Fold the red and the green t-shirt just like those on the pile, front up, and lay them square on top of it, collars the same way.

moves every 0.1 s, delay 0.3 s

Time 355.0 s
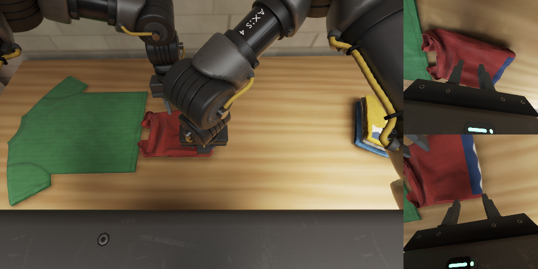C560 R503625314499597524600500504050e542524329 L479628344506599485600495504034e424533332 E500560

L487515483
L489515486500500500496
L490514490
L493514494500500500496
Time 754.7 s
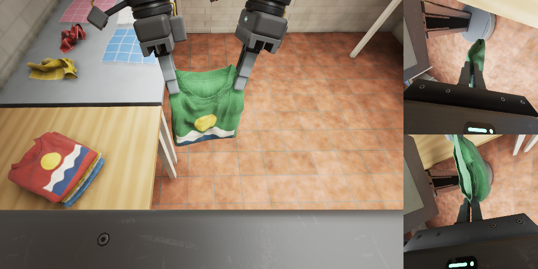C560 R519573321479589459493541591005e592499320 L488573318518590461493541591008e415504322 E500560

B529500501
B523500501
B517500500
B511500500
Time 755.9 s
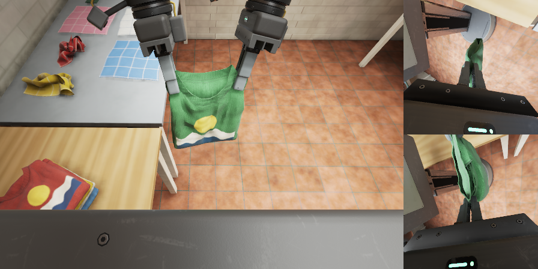C560 R519572321479589459493540591005e591499320 L488572318518590461493541591008e414504319 E500560

B500500561
R499500500 B500500567
R499500500 L499500500500499500500 B500500573
L499500500 B500500578
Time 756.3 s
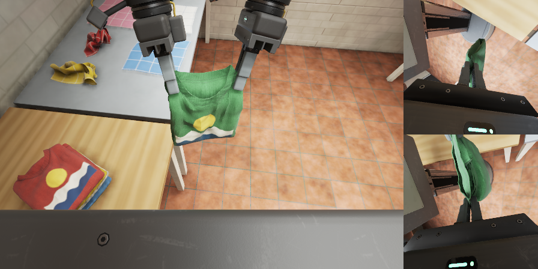C560 R519573321479589459493541591005e590499320 L488573318518590461493541591008e413504318 E500560

R499499499500499500500 B500500581
R499499499 B500500584
B500500586
B500500587
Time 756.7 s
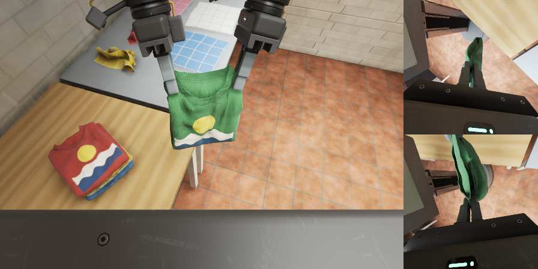C560 R519573321479589459493541591005e589499321 L487573318519590461493541591008e412504317 E500560

B500500586
B500500584
B500500582
B500500577
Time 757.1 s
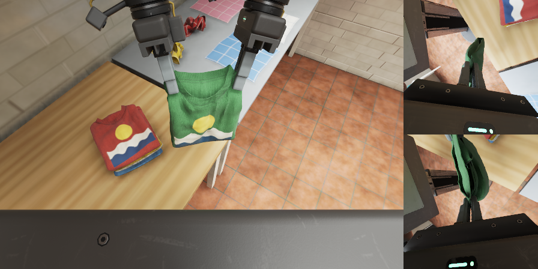C560 R519572321479589459493541591005e589499321 L487573318519590461493541591008e412504317 E500560

B500500575
B500500569
B500500563
B500500555
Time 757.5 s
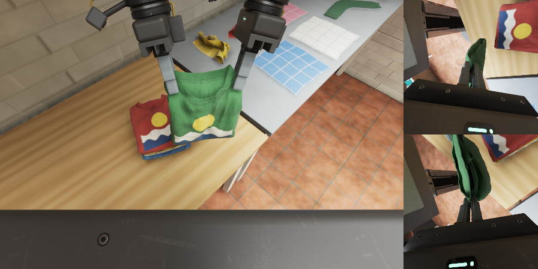C560 R519572321479589459493541591005e589499321 L488573318519590461493541591008e412504317 E500560

B500500548
R502500500 B500500540
B500500531
L502500500 B500500522
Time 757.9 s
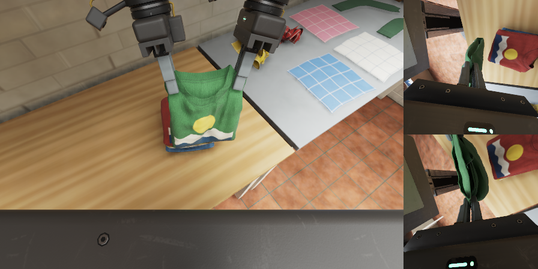C560 R519572321479589459493541591005e591499320 L488573318519590461493541591008e414504318 E500560

B500500513
R502500499
hold
hold
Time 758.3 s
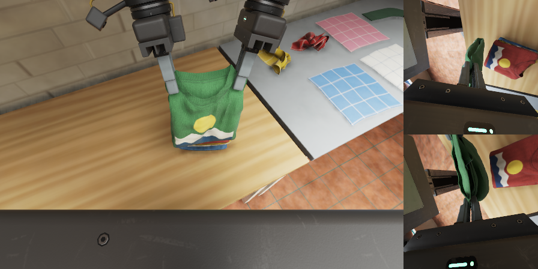C560 R519573321479589459493541591005e592499319 L488573318519590461493541591008e415504319 E500560

hold
hold
hold
hold
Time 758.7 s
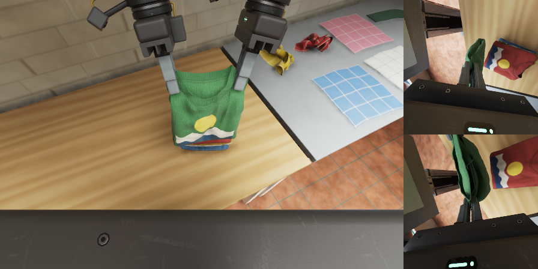C560 R519573321479589459493541591005e592499318 L488573318519590461493541591008e415504320 E500560

hold
hold
hold
hold
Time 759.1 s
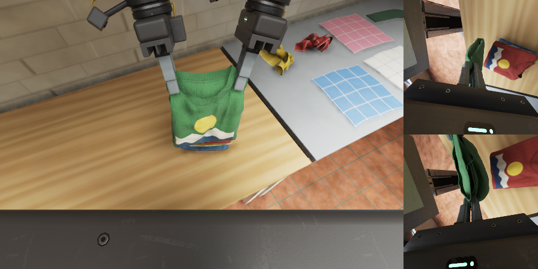C560 R519573321479589459493541591005e592499318 L488573318519590461493541591008e415504320 E500560

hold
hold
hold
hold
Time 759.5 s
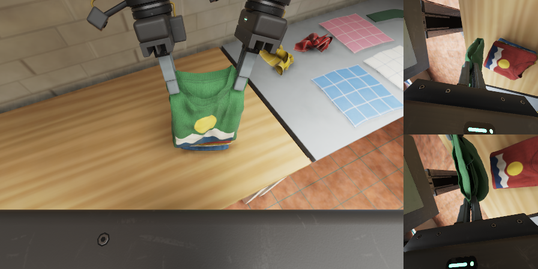C560 R519573321479589459493541591005e592499318 L488573318519590461493541591008e415504320 E500560

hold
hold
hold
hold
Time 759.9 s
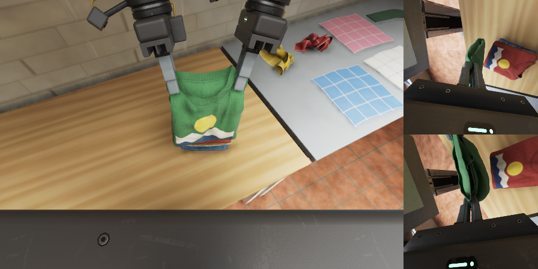C560 R519573321479589459493541591005e592499318 L488573318519590461493541591008e415504320 E500560

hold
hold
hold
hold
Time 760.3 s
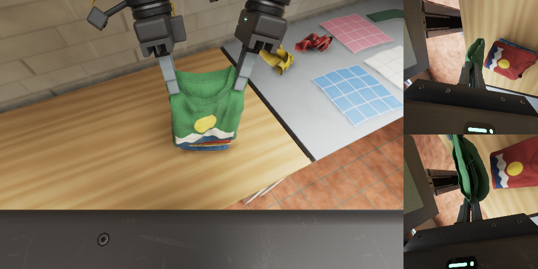C560 R519573321479589459493541591005e592499318 L488573318519590461493541591008e415504320 E500560

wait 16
R500500501 L500501501
R500501502 L500502502
R501504503500501500500 L501503504500500500500
R501506505 L501505506500501500500
R501508507500501500500 L501507508
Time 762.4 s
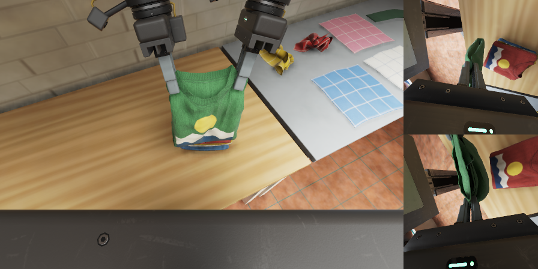C560 R519573321479589459493541591005e592499319 L488573319519590461493541591008e415504320 E500560

R501509509500501500500 L501509510500502500500
R502511510500502500500 L501512512
R502513510 L501514512
R501514510 L501514512500501500500
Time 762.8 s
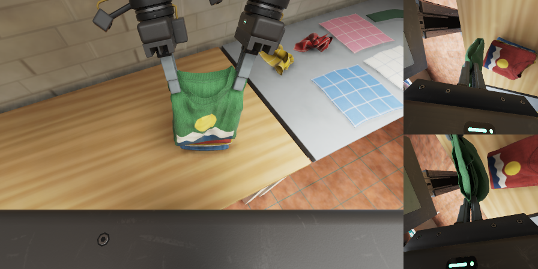C560 R520576324478589459494541591005e592501320 L488576322518590461495541591008e417505321 E500560

R500516510501501500500 L501515511
R500516508 L501516509501501500500
R501517507500501500500 L500517508
R501516508 L500516508
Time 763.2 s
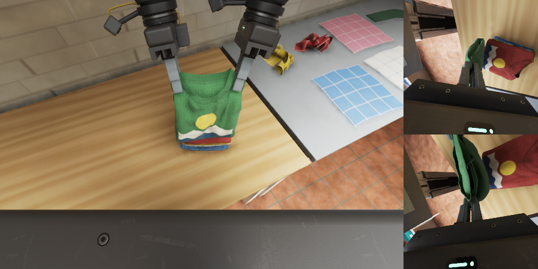C560 R520581328478589460496541591005e591504322 L488581326517590460496541591008e420508323 E500560

R500516508 L500516509500500501500
R499514509 L500514510
R500512511 L500513511500500500500
R500512513 L500512513
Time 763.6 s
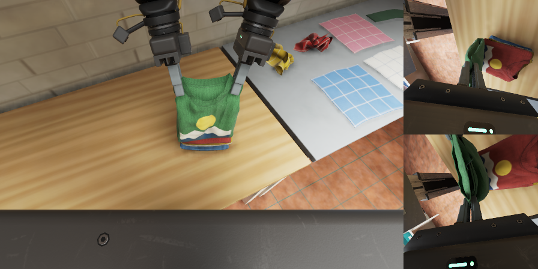C560 R520588331477589460497541591005e589508324 L489588330517590461497541591008e422512325 E500560

R499511514 L499511514
R499510516 L499510515
R500510516 L499510516
R499508516 L500508516
